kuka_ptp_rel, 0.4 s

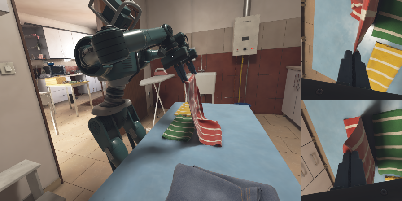R joints 91 39 -77 121 -106 97 -11, 444 -118 1086, 39 1 -92, -92 0 -39, 2. L joints 94 41 -80 120 75 -95 -13, 448 132 1087, 40 1 -92, -92 0 -40, 2. Torso joints 433. Base. Camera 574 -763 1172, -40 88 -25, 91 40 -8

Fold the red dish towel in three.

R: PTP_REL {A1 -4.01, A2 1.15, A3 -1.95, A4 6.03, A5 -0.20, A6 -0.09, A7 5.48}
R: GRIP(0.0)
L: PTP_REL {A1 -4.15, A2 1.64, A3 -1.61, A4 6.34, A5 -0.34, A6 0.49, A7 4.99}
L: GRIP(0.0)
